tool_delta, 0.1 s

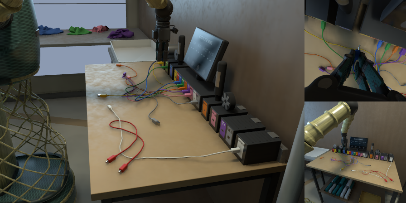R 54 383 1321, -1 100 -1, 25 -1 -97, 12. Base. Camera 523, 1 43 90, 100 -2 0

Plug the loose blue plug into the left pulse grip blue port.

R511456541501501502489 B500500500
